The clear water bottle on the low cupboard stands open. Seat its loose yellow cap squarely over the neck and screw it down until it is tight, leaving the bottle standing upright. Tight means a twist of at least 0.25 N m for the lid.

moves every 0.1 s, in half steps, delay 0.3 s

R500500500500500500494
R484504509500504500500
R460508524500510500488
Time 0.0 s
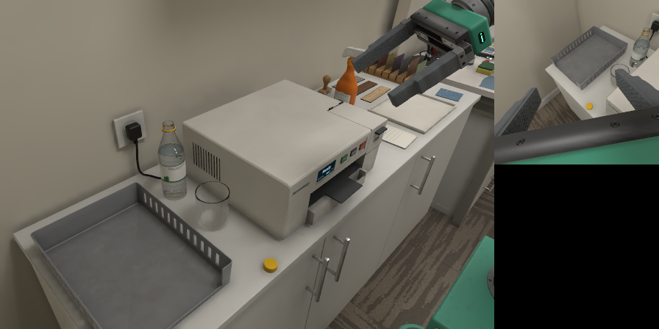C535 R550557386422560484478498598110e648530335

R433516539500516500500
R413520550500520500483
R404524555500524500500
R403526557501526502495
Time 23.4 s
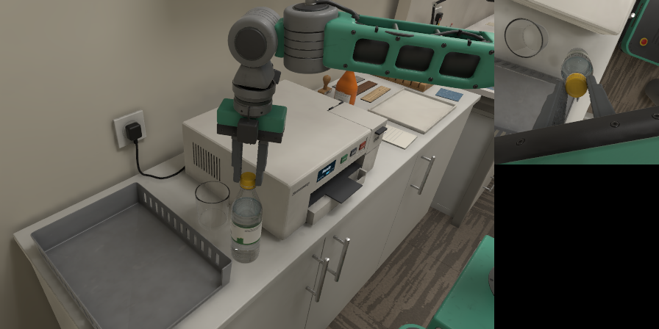C535 R504610390499600501592502461030e594542368

R500540500499616496500
R502540499499592496500
R502540499499550496500
hold
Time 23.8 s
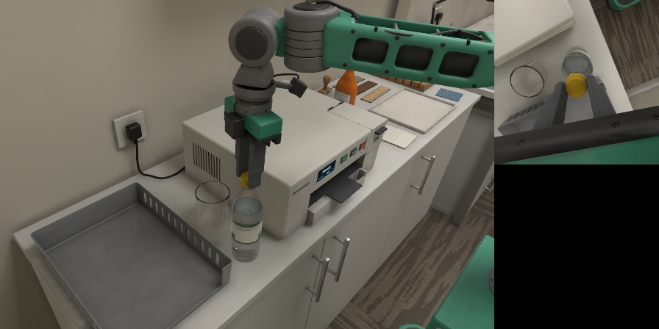C535 R504610391498600500536501407030e594542368

hold
R503520501
R503504501499502496518
R502500499
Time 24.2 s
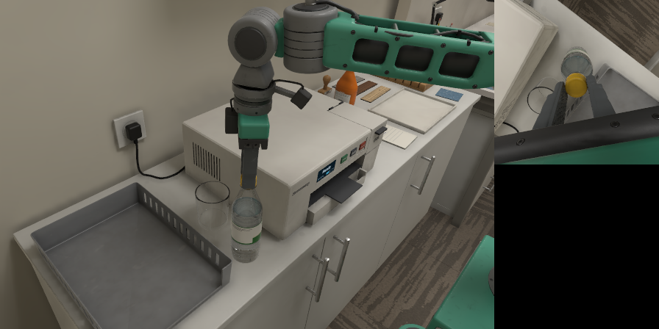C535 R504610391499600501506501400030e594542368

R502500499
hold
hold
hold
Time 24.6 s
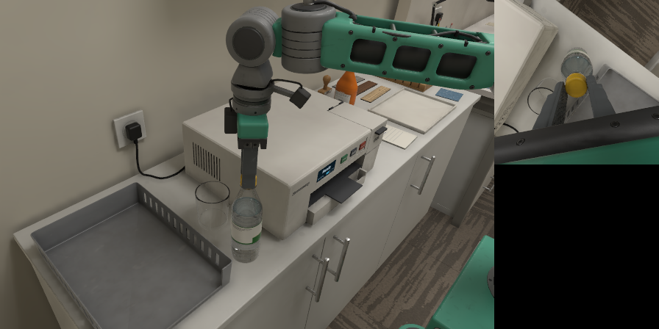C535 R504610391500600501505501400030e594542367

R500500500500492500500
R500500500500454500500
R500500500498412501500
R500502500500390500500
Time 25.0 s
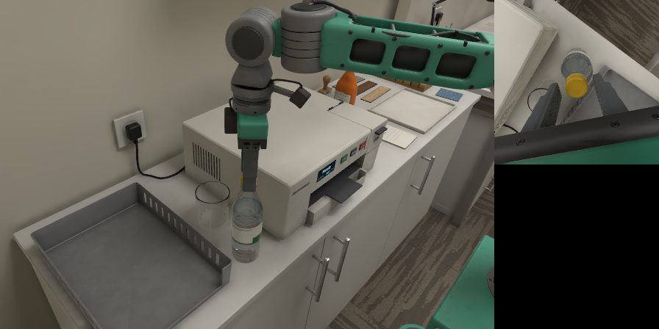C535 R504610391500600500505500400048e594542368

R501500502500384500500
R500500500500382500500
R501502502500384500500
R500502500500384500500
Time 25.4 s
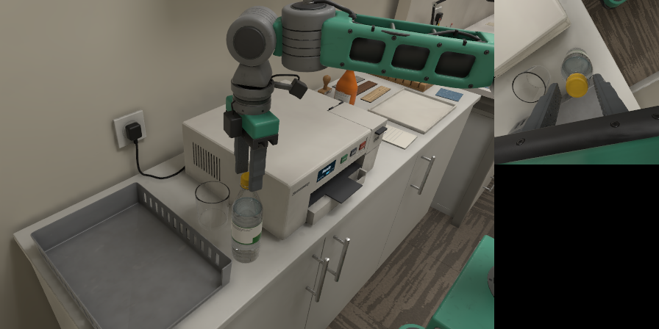C535 R504610391500600500561500421048e594542368

R499500498502390499500
R498500501509420503500
R498502501518456509500
R501500504525476513500
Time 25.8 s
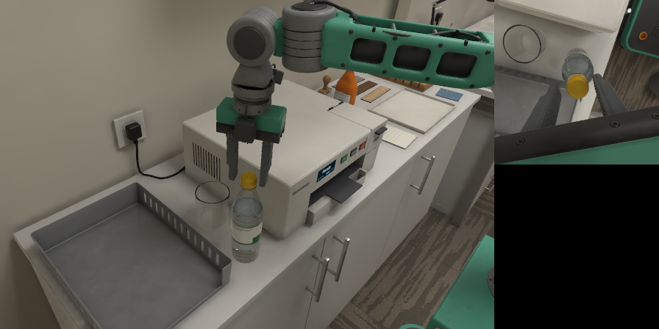C535 R504610391500600500600500491048e594542368

R502500506528480514500
R501500504530480515500
R501498504530480515500
R501496504530480515500
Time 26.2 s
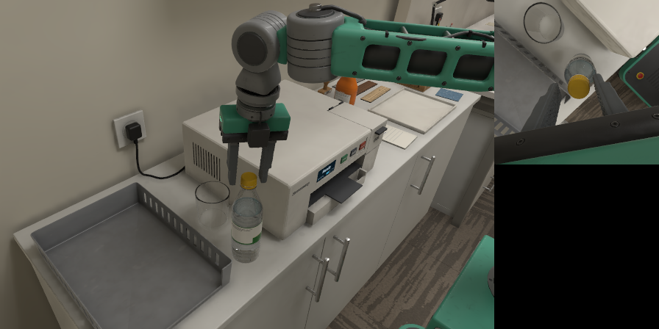C535 R503610391492599512597505524048e599538362

R499496503528478516500
R499498503528478514500
R498498501528480514500
R498498501528480514500
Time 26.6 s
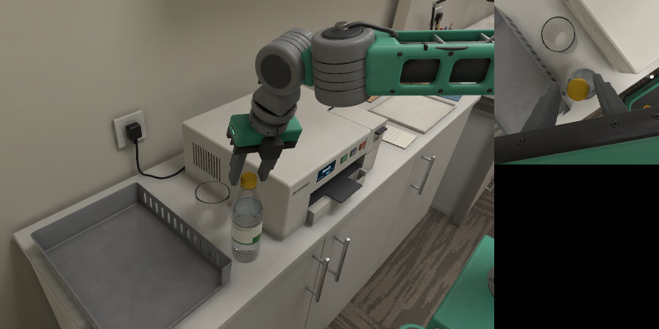C535 R503609392479593529591508540048e608534357

R498496501528478516500
R498494501527478516500
R497496499526478515500
R497496499526478515500
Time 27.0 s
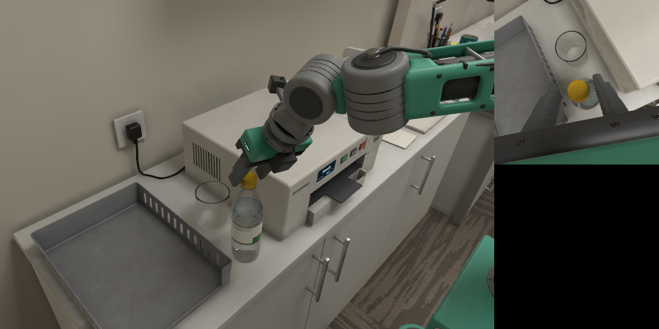C535 R503609392464583542583508555048e616531355

R499496498528478514500
R500494500523482513500
R499496498518486511500
R498498501513492506500
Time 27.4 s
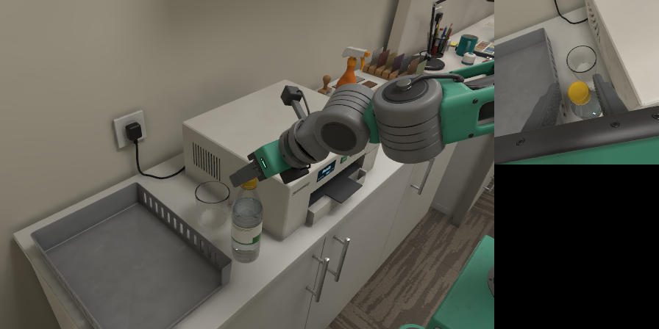C535 R502608392449570550573504569048e623530355

R500500500505496503500
hold
hold
hold
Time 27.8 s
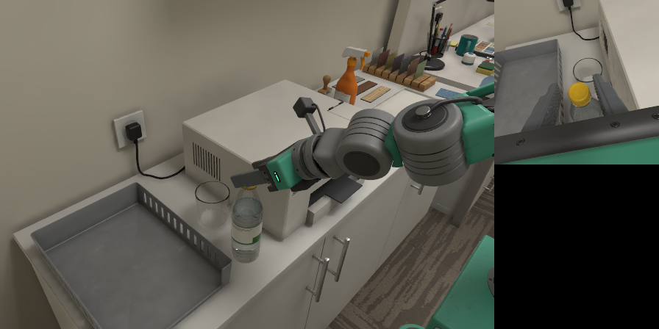C535 R502607392440560553566500575048e625530354

R501500502500500500490
R501500502500500500460
R501500502500500500460
R501500502500500500460
R501500502500500500464
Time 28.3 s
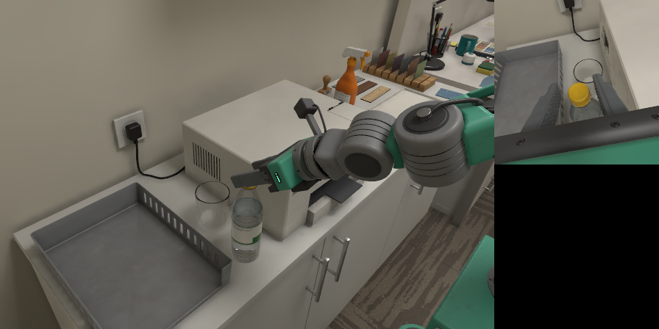C535 R502607392440560553566500575045e625530355

hold
hold
R500498500
R500486500
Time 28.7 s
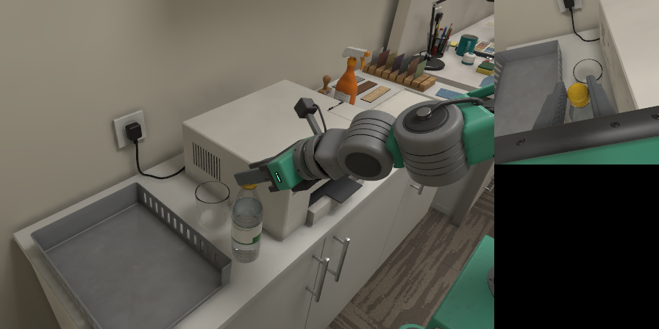C535 R502607392440560552566500575030e625530355

R500468500
R500440500
R502422499
R498404501501496502500
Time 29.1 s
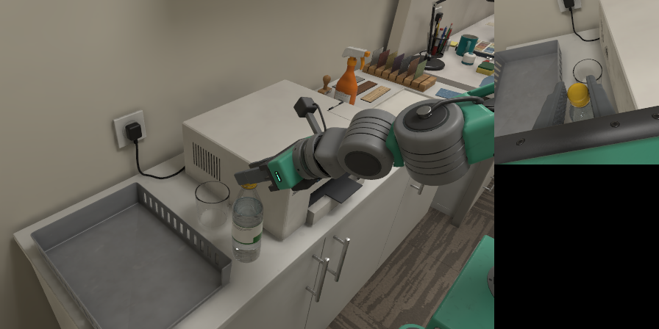C535 R502605392440561552566500575030e626529355

R494400506501492502500
R478402522501488502500
R461416540500484500500
R444446559500480500500
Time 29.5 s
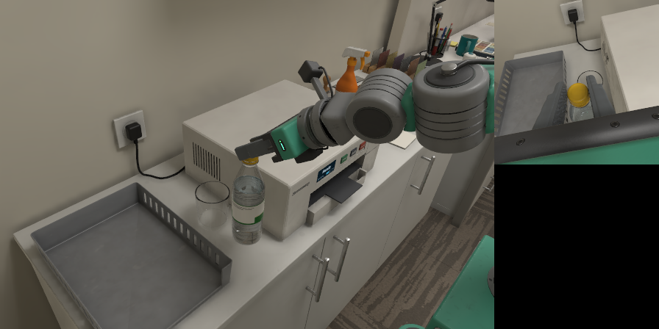C535 R502588393438560551564500577030e632528355

R434472568501480502500
R428490575501480504500
R426496575501480504500
R427496577501480504500
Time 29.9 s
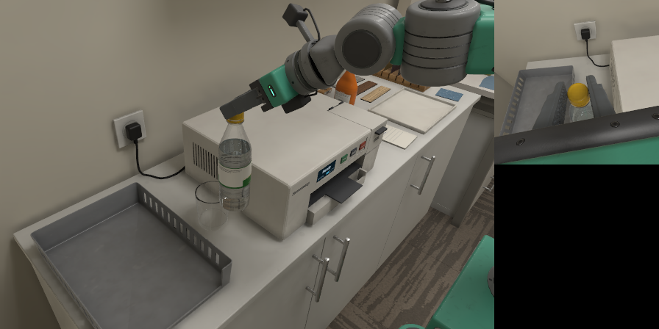C535 R492576403433561543554500584030e627528358

R427498577501480502500
R426498575501480502500
R426502575501480502500
R428512575501480504500
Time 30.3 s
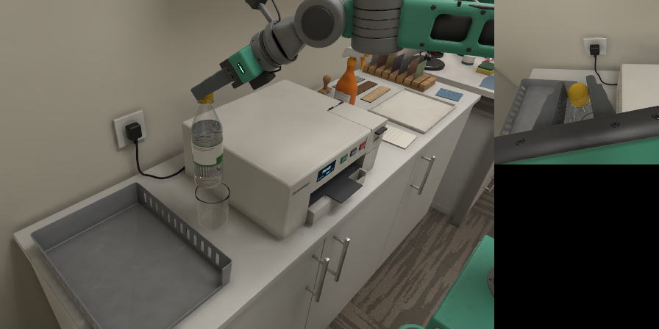C535 R477575419428561533542500591030e613532365

R433530571499482504500
R444554559499482504500
R456576544501482502500
R474586523501486502500
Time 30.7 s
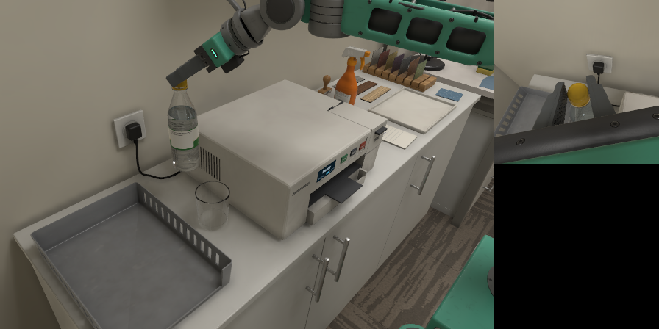C535 R462578434424561523529500596030e598542378

R486580509499492503500
R498566501
R502550499
R502528499
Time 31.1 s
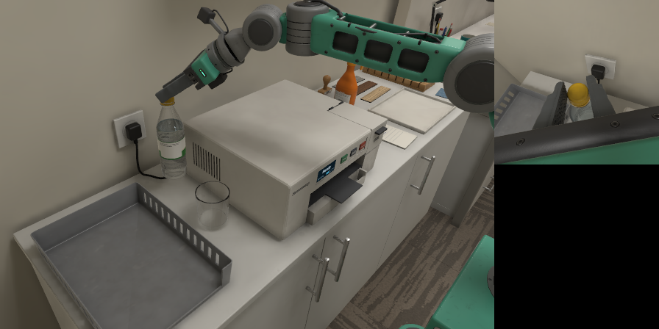C535 R456594441422560516520500598030e591552387

hold
hold
hold
hold
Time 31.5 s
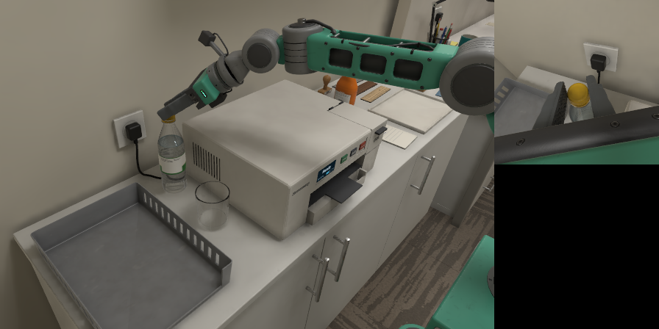C535 R456601441422560516520500598030e591552387

R500512500
R500524500
R500528500
R502518499
